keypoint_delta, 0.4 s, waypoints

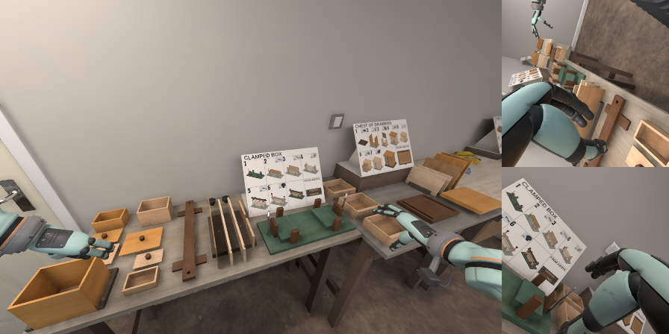R 374 370 335, -6 82 57, -9 -58 81, 81, tips 13 -10 103, 18 89 104, 3 90 105. L -361 360 249, -4 93 37, -99 0 -11, 28, tips 13 -19 105, 18 -59 105, 4 -60 105. Base. Head 2 21. Camera 589, 0 46 89, 100 0 0

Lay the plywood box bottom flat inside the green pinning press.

R501500500t500500500i500500500m500500500 L501500501495500498504499500t500500500i500499500m500500500 B582404536
